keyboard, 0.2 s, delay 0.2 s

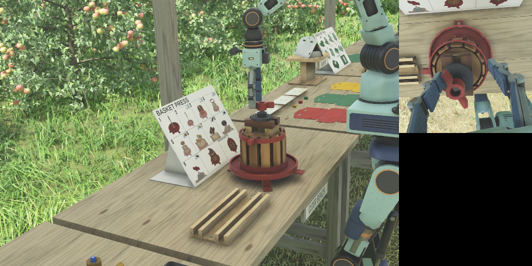R 169 436 1683, 0 100 0, 32 0 95, 84. Base. Camera 1509, -2 31 95, 100 6 0

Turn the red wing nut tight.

> d21 w15 x1
